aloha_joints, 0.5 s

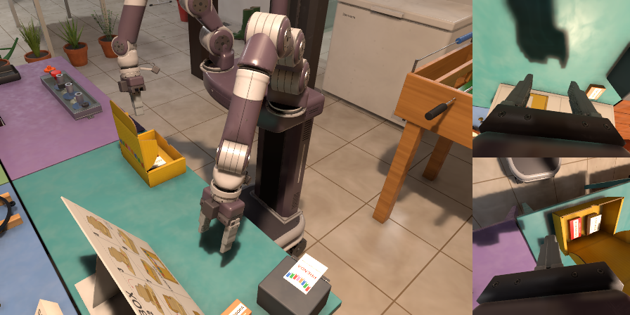R joints 13 28 5 124 43 30 -50, 400 -185 116, 8 33 -94, 0 94 34, 0. L joints 29 40 12 93 15 23 -37, 494 407 83, 25 2 -97, -10 99 0, 71. Torso joints 642. Base. Camera 813 880 765, -49 -62 -61, -79 61 2
[0.515, 0.692, 0.203, 1.624, 0.269, 0.405, -0.650, 0.75, 0.218, 0.490, 0.079, 2.161, 0.745, 0.532, -0.874, 0.00, 0.642, 0.000, 0.000, 0.000]

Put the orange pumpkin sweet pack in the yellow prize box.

[0.701, 0.979, 0.083, 1.210, 0.268, 0.630, -0.773, 0.75, 0.218, 0.490, 0.079, 2.161, 0.743, 0.532, -0.873, 0.00, 0.642, 0.000, 0.000, 0.000]
